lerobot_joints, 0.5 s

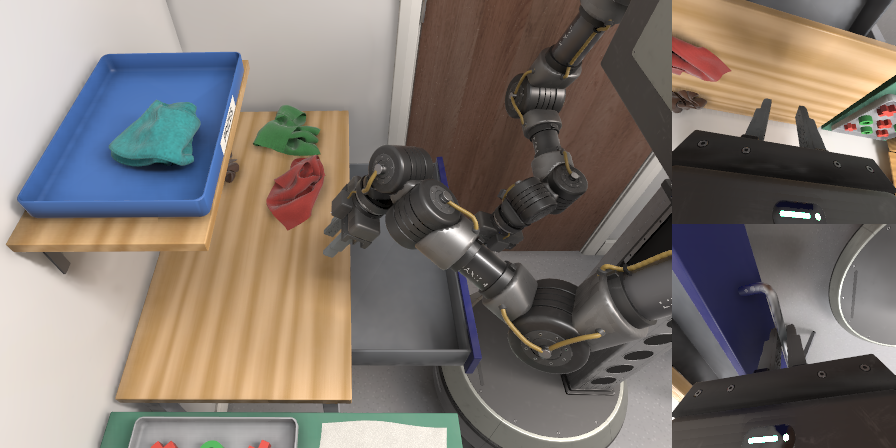R joints 12 16 -97 98 70 -74 -62, 283 -79 682, 41 -1 -91, -91 -1 -41, 10. L joints 30 0 -33 95 -31 -93 64, 596 50 907, 52 1 -85, -1 100 1, 35. Torso joints 811. Base. Camera 562 516 1557, 3 -61 -79, -100 -2 -2
{"right_j1.pos": 11.8, "right_j2.pos": 16.1, "right_j3.pos": -97.3, "right_j4.pos": 98.3, "right_j5.pos": 69.8, "right_j6.pos": -74.5, "right_j7.pos": -62.3, "right_grip.pos": 9, "left_j1.pos": 29.5, "left_j2.pos": 0.2, "left_j3.pos": -33.0, "left_j4.pos": 94.5, "left_j5.pos": -30.5, "left_j6.pos": -93.4, "left_j7.pos": 63.8, "left_grip.pos": 32, "t1.pos": 810.9, "forward.pos": 0.0, "left.pos": 0.0, "turn_left.pos": 0.0}

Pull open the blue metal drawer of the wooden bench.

{"right_j1.pos": 11.1, "right_j2.pos": 16.1, "right_j3.pos": -97.1, "right_j4.pos": 99.1, "right_j5.pos": 69.3, "right_j6.pos": -75.1, "right_j7.pos": -61.8, "right_grip.pos": 0, "left_j1.pos": 29.3, "left_j2.pos": 0.2, "left_j3.pos": -33.0, "left_j4.pos": 95.2, "left_j5.pos": -30.6, "left_j6.pos": -93.7, "left_j7.pos": 63.8, "left_grip.pos": 32, "t1.pos": 810.9, "forward.pos": 0.1, "left.pos": 0.0, "turn_left.pos": 0.0}
